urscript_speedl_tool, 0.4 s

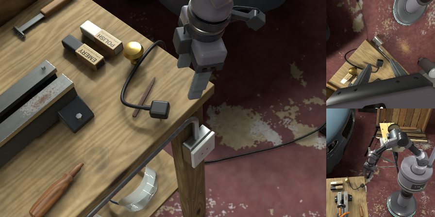R -14 706 516, -21 98 3, 25 8 -96, 63. Camera 1718, -8 84 54, 100 9 0

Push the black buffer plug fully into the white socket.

speedl(in_tool([-0.049, -0.002, 0.113, 0.16, -0.22, 0.65]), a=5)
rq_move(110)
